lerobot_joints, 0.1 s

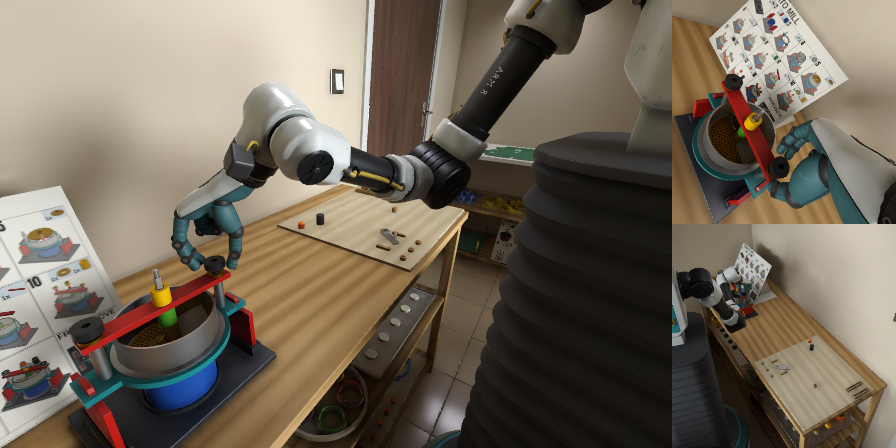R joints 10 22 101 -4 -85 44, 466 -415 182, -1 -1 -100, 73 -69 0, 35, tips 15 22 125, 24 72 125, 7 72 125, -10 41 66, -22 39 60. Torso joints 455. Base. Camera 593 5 425, -59 -69 -41, -76 65 2
{"j1.pos": 10.2, "j2.pos": 21.9, "j3.pos": 101.5, "j4.pos": -4.0, "j5.pos": -85.2, "j6.pos": 43.8, "grip.pos": 37, "thumb_x.pos": 15.0, "thumb_y.pos": 22.0, "thumb_z.pos": 124.6, "index_x.pos": 23.8, "index_y.pos": 71.9, "index_z.pos": 125.1, "middle_x.pos": 6.7, "middle_y.pos": 72.2, "middle_z.pos": 125.3, "ring_x.pos": -9.7, "ring_y.pos": 40.6, "ring_z.pos": 66.0, "little_x.pos": -21.6, "little_y.pos": 39.4, "little_z.pos": 59.6, "t1.pos": 455.3, "forward.pos": 0.0, "left.pos": 0.0, "turn_left.pos": 0.0}

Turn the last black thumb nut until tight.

{"j1.pos": 5.1, "j2.pos": 32.8, "j3.pos": 105.3, "j4.pos": 17.9, "j5.pos": -75.0, "j6.pos": 26.6, "grip.pos": 36, "thumb_x.pos": 14.9, "thumb_y.pos": 22.1, "thumb_z.pos": 124.6, "index_x.pos": 23.8, "index_y.pos": 71.8, "index_z.pos": 125.1, "middle_x.pos": 6.7, "middle_y.pos": 72.1, "middle_z.pos": 125.3, "ring_x.pos": -9.6, "ring_y.pos": 40.6, "ring_z.pos": 65.5, "little_x.pos": -21.4, "little_y.pos": 39.4, "little_z.pos": 59.7, "t1.pos": 455.3, "forward.pos": 0.0, "left.pos": 0.2, "turn_left.pos": 0.0}
